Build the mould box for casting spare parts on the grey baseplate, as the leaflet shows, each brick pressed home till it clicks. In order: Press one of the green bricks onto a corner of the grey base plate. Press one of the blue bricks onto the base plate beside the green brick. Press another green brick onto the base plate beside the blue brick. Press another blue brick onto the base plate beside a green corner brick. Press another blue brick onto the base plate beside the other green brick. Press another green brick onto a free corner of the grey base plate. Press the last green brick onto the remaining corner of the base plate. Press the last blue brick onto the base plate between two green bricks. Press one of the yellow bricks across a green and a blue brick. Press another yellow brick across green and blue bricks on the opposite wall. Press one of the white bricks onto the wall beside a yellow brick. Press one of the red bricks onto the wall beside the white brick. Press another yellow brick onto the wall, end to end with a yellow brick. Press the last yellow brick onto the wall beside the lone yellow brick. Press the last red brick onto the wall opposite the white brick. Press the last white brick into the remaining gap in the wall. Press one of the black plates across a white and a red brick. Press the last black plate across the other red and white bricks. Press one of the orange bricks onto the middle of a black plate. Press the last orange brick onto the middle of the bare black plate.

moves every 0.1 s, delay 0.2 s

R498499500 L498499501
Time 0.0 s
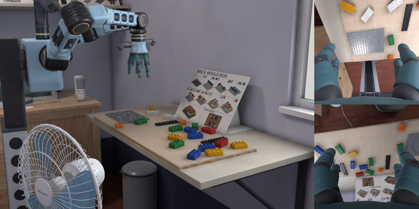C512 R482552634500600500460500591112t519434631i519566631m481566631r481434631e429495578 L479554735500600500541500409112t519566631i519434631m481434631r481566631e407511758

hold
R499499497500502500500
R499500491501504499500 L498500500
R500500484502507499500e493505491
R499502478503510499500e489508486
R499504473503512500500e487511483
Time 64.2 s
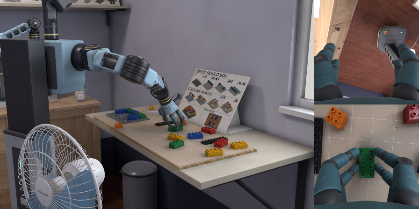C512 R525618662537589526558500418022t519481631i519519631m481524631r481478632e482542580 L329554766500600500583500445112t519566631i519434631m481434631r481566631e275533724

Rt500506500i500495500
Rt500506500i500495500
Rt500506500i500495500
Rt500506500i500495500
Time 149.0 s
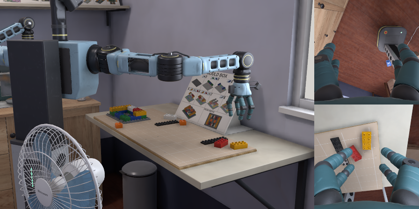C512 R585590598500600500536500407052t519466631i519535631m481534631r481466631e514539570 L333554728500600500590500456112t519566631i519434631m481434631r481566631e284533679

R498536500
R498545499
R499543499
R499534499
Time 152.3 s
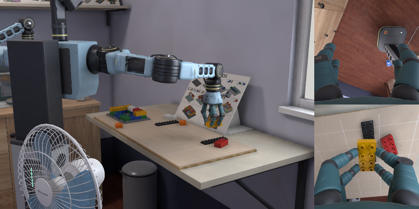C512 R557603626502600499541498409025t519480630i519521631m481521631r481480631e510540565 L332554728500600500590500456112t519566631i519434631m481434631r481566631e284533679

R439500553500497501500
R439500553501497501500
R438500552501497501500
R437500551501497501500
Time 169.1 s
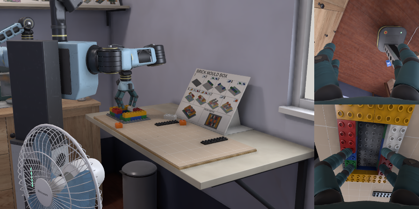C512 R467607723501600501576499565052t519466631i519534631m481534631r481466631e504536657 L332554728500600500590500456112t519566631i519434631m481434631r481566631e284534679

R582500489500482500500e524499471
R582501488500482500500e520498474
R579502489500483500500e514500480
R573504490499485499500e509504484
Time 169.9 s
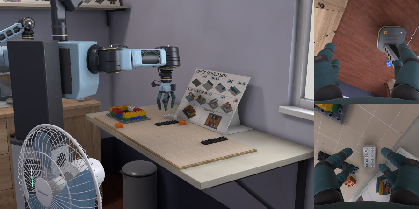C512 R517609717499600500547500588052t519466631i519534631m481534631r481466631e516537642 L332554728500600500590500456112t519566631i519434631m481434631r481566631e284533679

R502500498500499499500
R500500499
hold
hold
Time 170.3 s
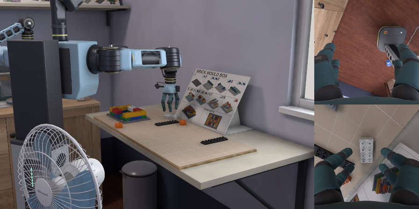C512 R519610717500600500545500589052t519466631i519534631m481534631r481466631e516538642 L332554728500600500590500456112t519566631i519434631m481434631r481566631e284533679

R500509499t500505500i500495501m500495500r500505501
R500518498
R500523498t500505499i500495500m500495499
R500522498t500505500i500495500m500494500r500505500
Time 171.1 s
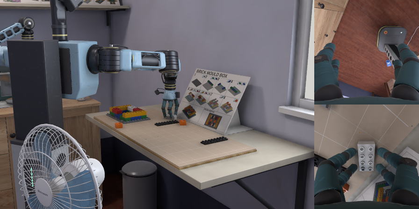C512 R519619717500600500545500589034t519475631i519525631m481526631r481474631e514542643 L332554728500600500590500456112t519566631i519434631m481434631r481566631e284533679

Rt500505500i500494500m500495500r500506500
Rt500501500i500499500m500499500r500501500
Rt500510497i500484495m500484495r500516495
Rt500519492i500470486m500470486r500530486
Rt500526487i500460477m500461478r500539477
R500498498i500462478r500538478
R499490498500501500500r500537479
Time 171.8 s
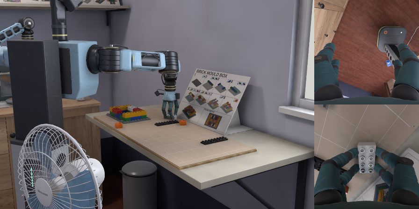C512 R519620717500600500545500589025t519480631i519521631m481521631r481479631e514542643 L332554728500600500590500456112t519566631i519434631m481434631r481566631e284533679

R496479498500503500500t500524489i500462478
R483467498501507500500
R467461497501511500500
R448465495500515500500
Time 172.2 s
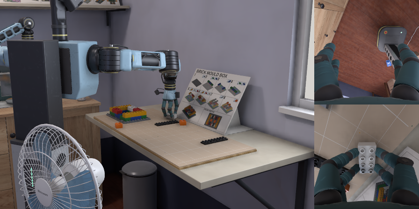C512 R519616716500600500547500588025t519480630i519521631m481521631r481480631e516539642 L332554728500600500590500456112t519566631i519434631m481434631r481566631e284533679

R435473494500516500500
R426483493500517500500e494489510
R423491493500517501500e490490516
R421497492500517501500
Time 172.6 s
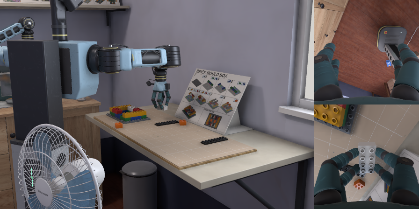C512 R501605715501600501561498579024t519481630i519521631m481521631r481480631e516534642 L332554728500600500590500456112t519566631i519434631m481434631r481566631e284533679

R422500492500517501500
R425502492500516500500
R432504493500515500500
R447506495500512501500
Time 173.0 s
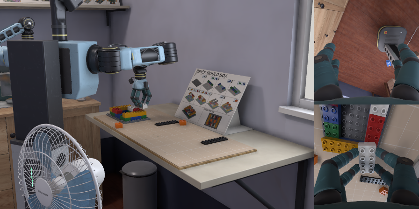C512 R474604714502600501576498565024t519481630i519521631m481521631r481480631e510532650 L332554728500600500590500456112t519566631i519434631m481434631r481566631e284533679

R463508496500509501500
R480506497
hold
hold
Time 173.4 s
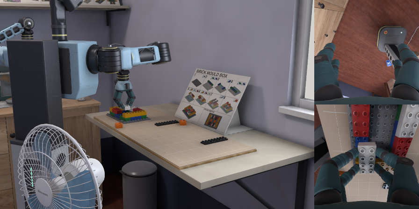C512 R456606712502600501584498554024t519481630i519521631m481521631r481480631e505534656 L332554728500600500590500456112t519566631i519434631m481434631r481566631e284533679

hold
hold
R501503499503500502500
R501506499506499503500
R501507498506499503500
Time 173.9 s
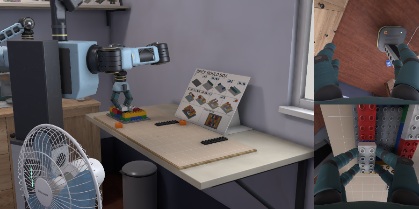C512 R455606712502600501585498553024t519481630i519521631m481521631r481480631e505534656 L332554728500600500590500456112t519566631i519434631m481434631r481566631e284533679

R501506498
R501504497501500501500
R501502497
R501502497497500499500
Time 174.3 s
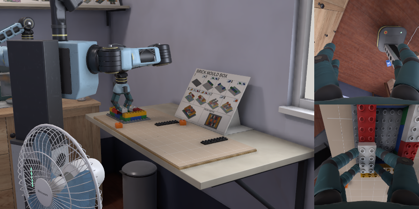C512 R455609712499600506584498554024t519481630i519521631m481521631r481480631e507535654 L332554728500600500590500456112t519566631i519434631m481434631r481566631e284533679

R500503499495500497500
R500505499495500497500
R500506500497500497500
R500506499
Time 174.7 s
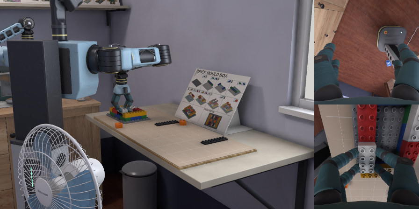C512 R455610712500600502584498554024t519481630i519521631m481521631r481480631e505536656 L332554728500600500590500456112t519566631i519434631m481434631r481566631e284533679

R500506499
R500505499500500500500t500523490
R500505499
R500506499
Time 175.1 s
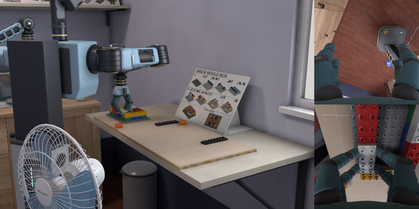C512 R455612712502600500584498554024t519481630i519521631m481521631r481480631e504537657 L332554728500600500590500456112t519566631i519434631m481434631r481566631e284533679

R500509499
R500512499
R500515499
R501515499t500524489i500462479m500463479
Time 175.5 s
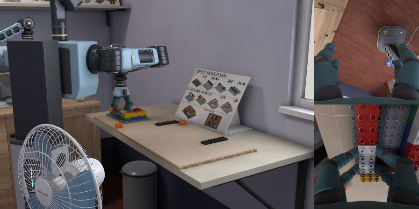C512 R455613712502600501584498554024t519481630i519521631m481521631r481480631e504537657 L332554727500600500590500456112t519566631i519434631m481434631r481566631e284533679

hold
hold
hold
hold
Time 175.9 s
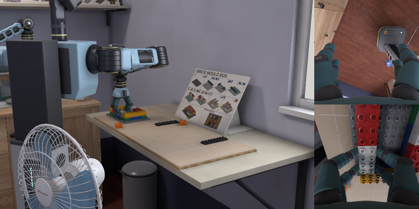C512 R455614712503600501584497554024t519481630i519522631m481521631r481481630e503538657 L332554727500600500590500456112t519566631i519434631m481434631r481566631e284533679

R501506499t500512496i500479492m500479492r500520492
R501500499t500500501i500501500m500500501r500501500
R501499499t500498500i500502500m500502500r500498500
R501498499t500496500i500504500m500504500r500496500
R501491499t500491500i500508500m500508500r500491500
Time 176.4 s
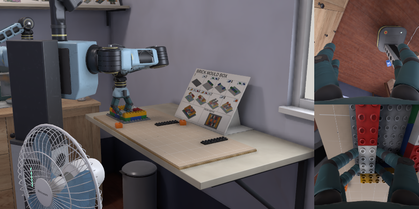C512 R455614712502600500584498554028t519479630i519524631m481523631r481479631e504538657 L332554728500600500590500456112t519566631i519434631m481434631r481566631e284533679

R501481498t500490500i500508500m500509500r500490500
R506469496t500492501i500505500m500506500r500492500
R512464494t500497501r500496500
R518472493
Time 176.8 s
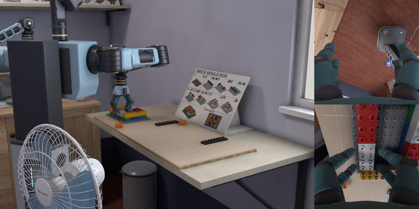C512 R456609712502600501584498554045t519469630i519531631m481531631r481470631e505535656 L332554728500600500590500456112t519566631i519434631m481434631r481566631e284533679

R520484492
R515495494
hold
R503500498
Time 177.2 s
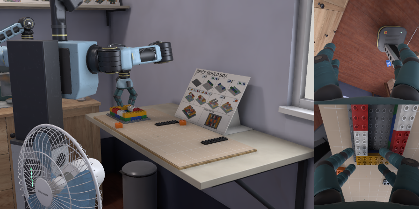C512 R462601710502600501584498554046t519469631i519531631m481532631r481469631e509532651 L332554728500600500590500456112t519566631i519434631m481434631r481566631e284533679

hold
hold
hold
Rt500498500i500502500m500501500r500498501
Rt500490502i500511502m500510502r500490503
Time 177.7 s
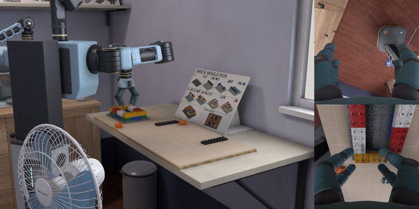C512 R462602710502600500584498554046t519469631i519531631m481532631r481469631e509532651 L332554728500600500590500456112t519566631i519434631m481434631r481566631e284533679

Rt500480502i500523502m500522502r500478502
Rt500472500i500528501m500528501r500470500
Rt500474498i500526498m500527498r500474498
hold
Ri500509498r500492498
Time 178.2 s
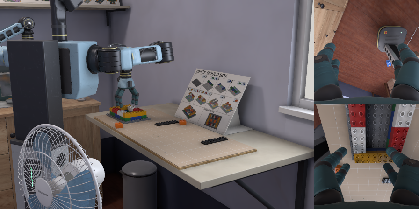C512 R462602710502600500584498554091t519446633i519553633m481553634r481446633e509532651 L332554728500600500590500456112t519566631i519434631m481434631r481566631e284533679

hold
hold
R511499496500508500500t500512500i500488500m500488500r500512500
R523499492500518500500e510496487
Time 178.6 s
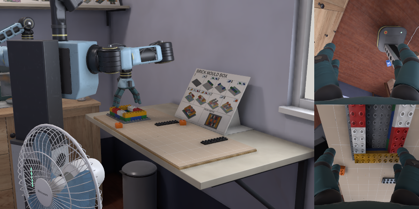C512 R462602710502600500584498554112t519434631i519566631m481566631r481435631e509532651 L332554728500600500590500456112t519566631i519434631m481434631r481566631e284533679

R538499487500530500500t500511500i500489500m500488500r500511500
R548500483500538501500t500510499i500490499m500490499r500510499
R554500480500542501500t500511498i500489499m500489499r500511499
R557500480500544500500t500511495i500489495m500489495r500511495
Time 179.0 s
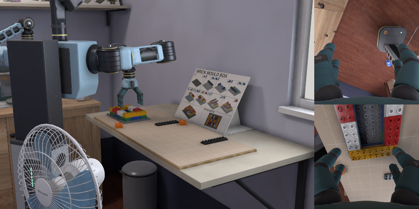C512 R471601707502600500594498533091t519446631i519554631m481554631r481446631e514531644 L332554728500600500590500456112t519566631i519434631m481434631r481566631e284533679

R557501480500544500500t500513487i500488488m500487488r500512488
R556503480500545500500t500506491i500493491m500493491r500507491
R556506480500545500500t500505492i500495492m500495492r500505492
R554511481500545500500t500500499i500498500m500498500r500502500
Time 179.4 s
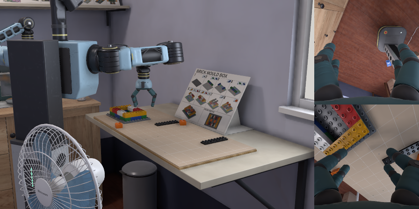C512 R490602701501600500598499481062t519462623i519540625m481540625r481460625e521532630 L332554728500600500590500456112t519566631i519434631m481434631r481566631e284533679

R550521482500544500500t500505499i500491499m500491499r500509499e506506477
R543530485500543500500t500501499i500497499m500498499r500503499e504507483
R530533489500537500500t500505498i500492497m500492497r500508497
R517530493500529499500t500507497i500489496m500489496r500511496
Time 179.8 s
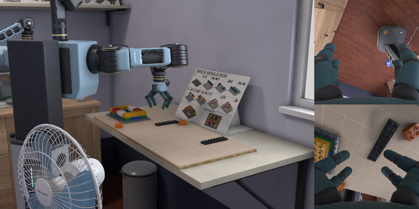C512 R508607694499600499574500433053t519465620i519534622m481534622r481466622e524534621 L332554728500600500590500456112t519566631i519434631m481434631r481566631e284533679

R507520496500517499500t500498500i500504499m500504499r500496499
R502509498501508499500t500496500i500505498m500505498r500495498
Rm500508499r500492499
hold
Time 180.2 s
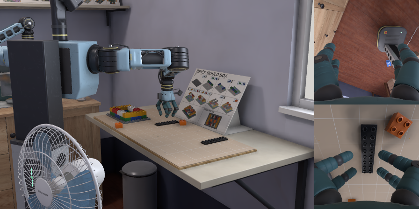C512 R514616692499600499549500413045t519468618i519529619m481529619r481471619e524537620 L332554728500600500590500456112t519566631i519434631m481434631r481566631e284533679

hold
Ri500501500
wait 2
R499499500
hold
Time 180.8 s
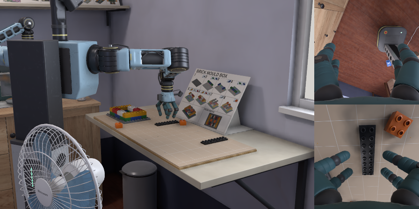C512 R514616692500600500548500412054t519465618i519535618m481535618r481465618e524537620 L332554728500600500590500456112t519566631i519434631m481434631r481566631e284533679

hold
hold
R501508498t500507495i500493495m500493495r500507495
R501517497
R501522497t500506495i500494495m500494495r500506495
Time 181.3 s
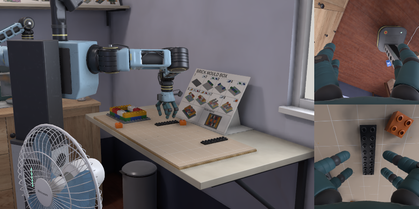C512 R514616693500600500548500413053t519465618i519535617m481535618r481465618e524537620 L332554728500600500590500456112t519566631i519434631m481434631r481566631e284533679

R501521497t500504496i500496496m500496496r500504496
R501517498i500497497m500497497r500503497
R500513499t500503497m500497497r500503497
R499508499t500503498i500497498m500497498r500503498
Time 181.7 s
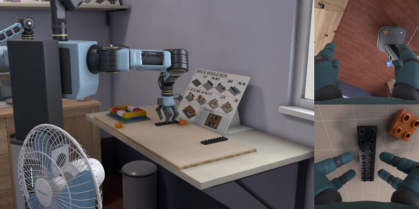C512 R515623692500600500548500412038t519473611i519527612m481528612r481472612e523539622 L332554728500600500590500456112t519566631i519434631m481434631r481566631e284533679

Rt500504499i500497499m500497499r500503499
Rt500505500i500496499m500496499r500504499
Rt500505500m500496499r500504499
Rt500505500i500494500m500494500r500506500
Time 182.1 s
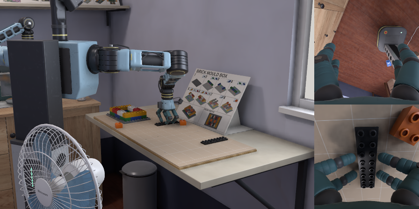C512 R514626692500600500548500413031t519477609i519524610m481524610r481476610e523540622 L332554728500600500590500456112t519566631i519434631m481434631r481566631e284533679

Rt500505500i500494500m500495500r500505500
Rt500505500m500495500r500505500
Rt500500499i500500499m500501500r500505500
Rt500499500m500501500r500505500
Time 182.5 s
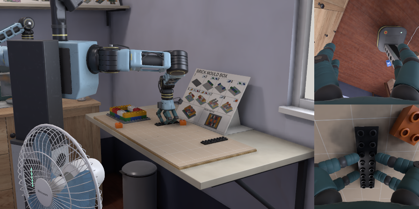C512 R515626692500600500548500413020t519482609i519519610m481519609r481481609e523540622 L332554728500600500590500456112t519566631i519434631m481434631r481566631e284533679

Rt500501499i500499499m500499499r500501499
Rt500503499i500495498m500495498r500503498
Rt500505498i500492497m500493497r500505497
Rt500505497i500491496m500492496r500507496
Ri500492496
R500494499
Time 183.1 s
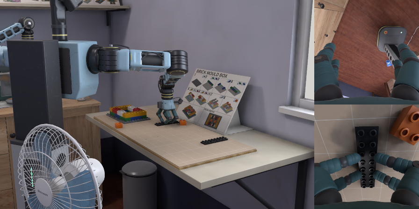C512 R514626692500600500548500413020t519483609i519519609m481519609r481483609e523540622 L332554728500600500590500456112t519566631i519434631m481434631r481566631e284533679

R500483500
R492469505500499500500
R479457514
R462457525
R447464536500499500500e487485540
